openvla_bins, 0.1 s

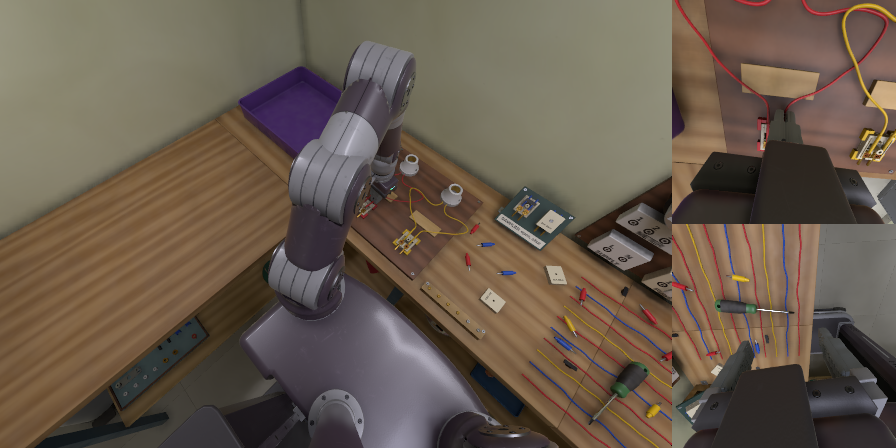R 590 350 460, 1 48 88, -62 70 -37, 94. L 126 -82 862, 4 45 89, 65 67 -36, 3. Base. Camera 744, 0 -48 -88

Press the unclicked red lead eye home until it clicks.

128 128 128 128 128 128 255 126 129 126 128 128 128 0 128 128 128
